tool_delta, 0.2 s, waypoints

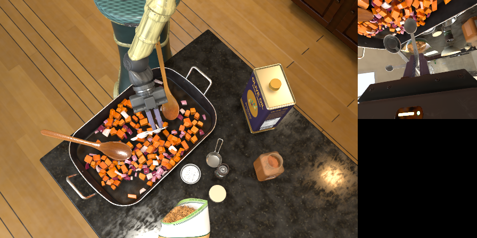R -63 1046 363, 27 62 -73, 94 -1 34, 11. Camera 1239, 1 94 35, 100 -1 0

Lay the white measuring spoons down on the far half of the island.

R495517507510513509489
